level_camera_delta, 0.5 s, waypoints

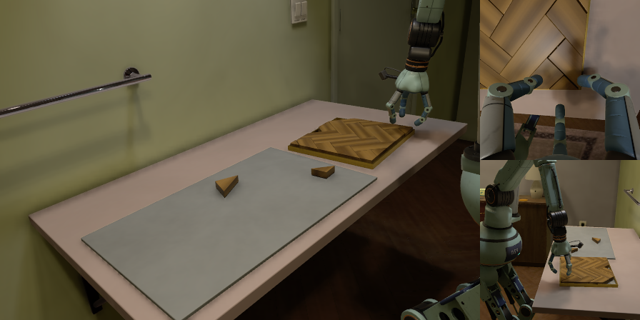R 465 414 1162, -11 99 8, 94 8 33, 62, tips 0 -39 146, 34 20 146, -34 20 146. Base. Camera 478, -4 40 92, 100 9 0

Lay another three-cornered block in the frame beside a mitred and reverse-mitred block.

R419477433497491496504t500498500i502501500m498501500
